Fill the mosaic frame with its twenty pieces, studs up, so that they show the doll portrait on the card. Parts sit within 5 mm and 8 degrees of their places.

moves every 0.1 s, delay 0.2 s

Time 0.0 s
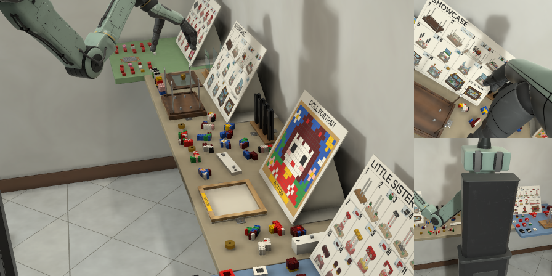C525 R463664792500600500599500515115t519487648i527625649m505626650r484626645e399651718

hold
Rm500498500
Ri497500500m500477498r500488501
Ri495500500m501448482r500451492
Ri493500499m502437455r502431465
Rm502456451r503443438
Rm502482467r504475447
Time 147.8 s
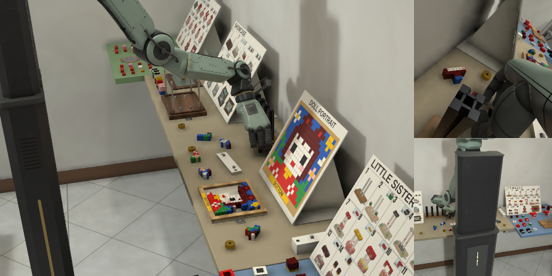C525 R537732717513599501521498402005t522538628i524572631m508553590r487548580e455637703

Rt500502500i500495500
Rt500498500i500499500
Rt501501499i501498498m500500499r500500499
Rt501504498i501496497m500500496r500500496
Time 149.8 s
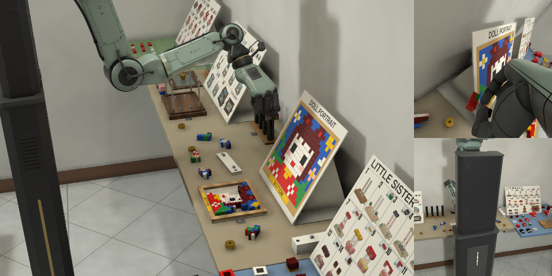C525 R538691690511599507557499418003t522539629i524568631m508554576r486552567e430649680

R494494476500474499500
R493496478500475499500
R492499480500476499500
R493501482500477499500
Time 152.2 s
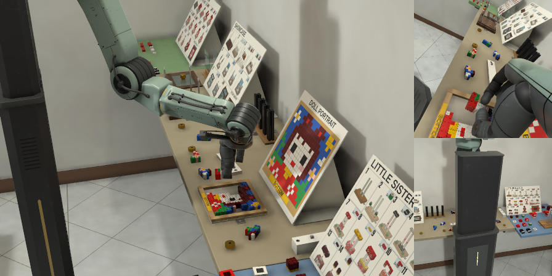C525 R503718646486599502491497600003t522539629i524568631m508554576r486552567e446644656

R498515499499495501500
R499509500
R499503500
hold
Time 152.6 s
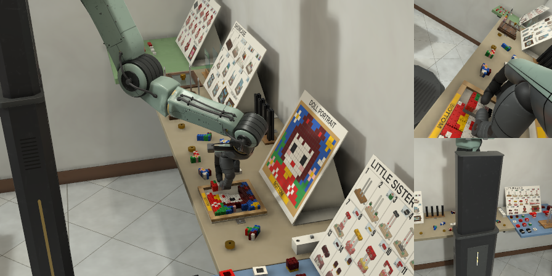C525 R501724645484599499479497598003t522539629i524568631m508554576r486552567e450642655

hold
R501501501497500500500
R501502502495501501500
R500503502
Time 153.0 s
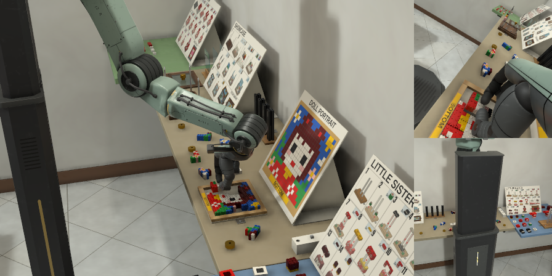C525 R502725645484599497479499598003t522539629i524568631m508554576r486552567e450642655

R500504501
R500505500
R500506500
R500507500
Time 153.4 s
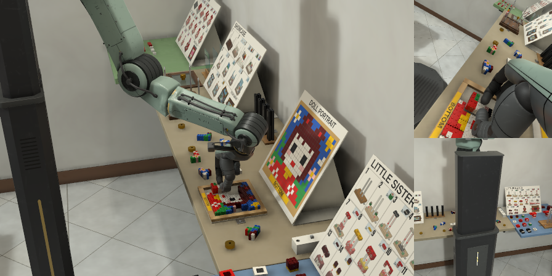C525 R502726645483598495480502598003t522539629i524568631m508554576r486552567e450642656

R500507500
R500505498
R500502497
hold
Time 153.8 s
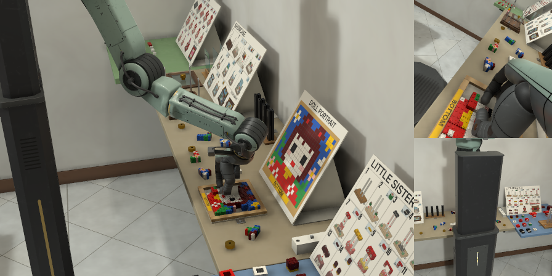C525 R501729645483598495480502598003t522539629i524568631m508554576r486552567e451642655

R500501499
R500501500
hold
hold
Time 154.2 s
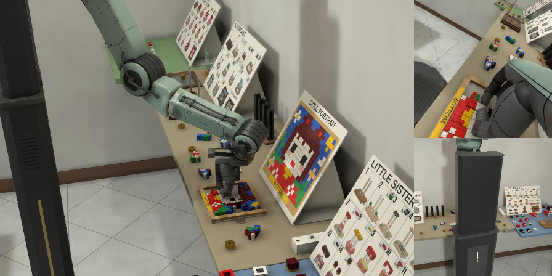C525 R502730644483599495480502598003t522539629i524568631m508554576r486552567e451641655

hold
Rt500504499i501497499
Rt499500500i500499500
Rt500499500i500501500
hold
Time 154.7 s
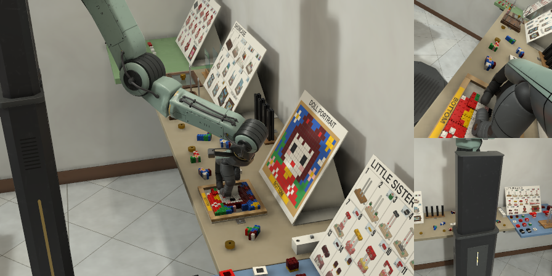C525 R502730644483599495480502598003t522539629i525568631m508554576r486552567e451642655

Rt501498500i500502500
Rt500496500i499507500m500499506r500498505
Ri499507500m500498509r501497508
Rt500499500m500498509r501497508
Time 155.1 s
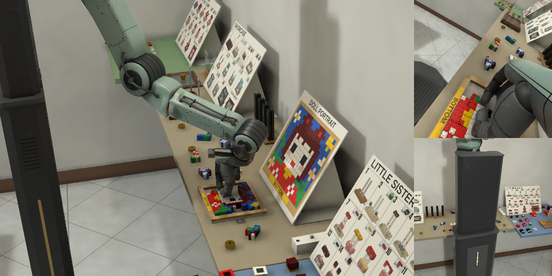C525 R502730644483599495480502598006t522537629i524571631m508553578r486551569e451642655

Rt500501500m500500507r500499506
Rr500499504
R500495499r500500503
R500487497500501500500m499500501
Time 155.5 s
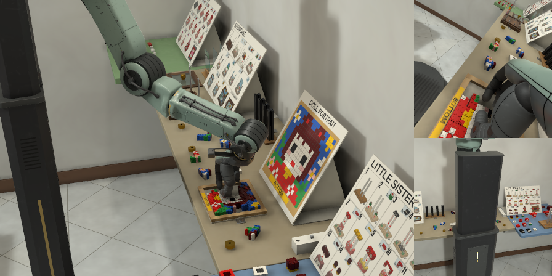C525 R502730644483598495480502598009t522536629i524576631m508552588r486548578e451642655

R501484489500506500500
R501487477500513499500m500500501
R502490463500519499500
R502491452500523499500
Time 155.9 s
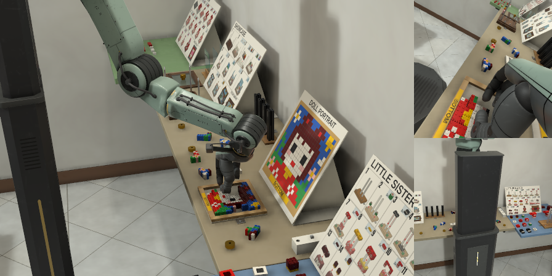C525 R502724639484599497490502600009t522536629i524576631m508552589r487549579e449642653

R502491445500526498500
R500490442500528498500
R498488441499531498500
R496486442498534498500
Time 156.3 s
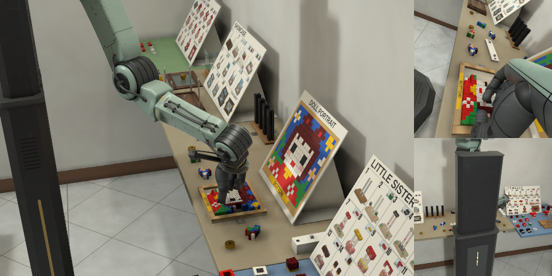C525 R502719613487599504535501593009t522536629i524576631m508552589r487549579e447639641

R493482447498536498500
R490479454498537498500
R488477464497537498500
R486476475497535498500
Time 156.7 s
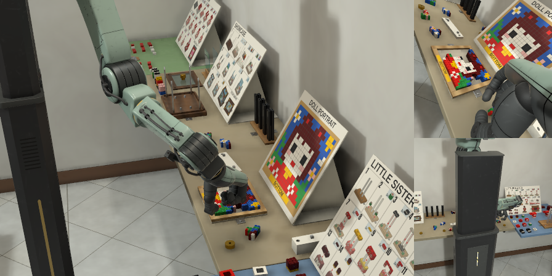C525 R499712592492599508575501566009t522536629i524576631m508552589r487549579e438640635

R485475485497533499500
R485475494497530499500
R485475500498528499500
R484475505498527500500
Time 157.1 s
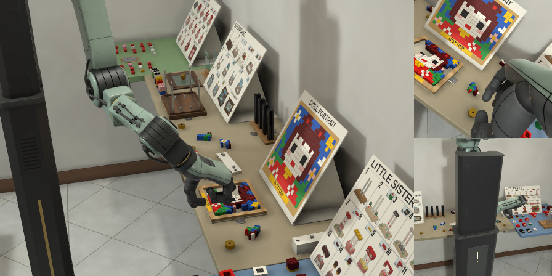C525 R493701584498600507598500520009t522536629i524576631m508552589r487549579e427646646

R483474510498527501500
R482472515498526501500
R481471520498526500500
R480470525498527501500
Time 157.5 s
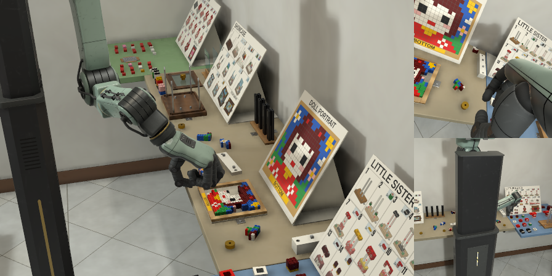C525 R484687588501600504596500473009t522536629i524576631m508552589r487549579e419650663

R480470529498527502500
R481473530498525501500
R483476529499522501500
R487482525499519502500
